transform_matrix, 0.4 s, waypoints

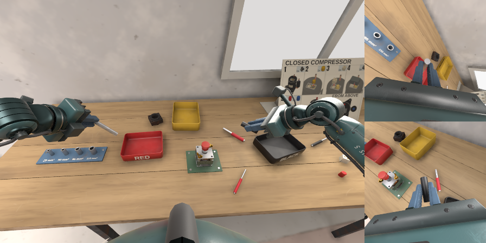R 512 -244 142, 50 49 -72, 75 -66 7, 17. L 477 285 197, 72 -13 -68, 42 -70 58, 12. Base. Head 0 42. Camera 113 0 525, 74 0 -67, 0 -100 0
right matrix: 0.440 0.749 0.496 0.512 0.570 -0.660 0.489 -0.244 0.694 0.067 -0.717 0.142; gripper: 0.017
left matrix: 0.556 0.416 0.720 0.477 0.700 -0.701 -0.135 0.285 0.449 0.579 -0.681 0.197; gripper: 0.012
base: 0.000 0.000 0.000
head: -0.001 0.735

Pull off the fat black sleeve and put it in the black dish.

right matrix: 0.694 0.400 0.598 0.510 0.315 -0.916 0.247 -0.344 0.647 0.017 -0.762 0.119; gripper: 0.001
left matrix: 0.639 0.211 0.740 0.491 0.339 -0.940 -0.025 0.339 0.691 0.267 -0.672 0.187; gripper: 0.000
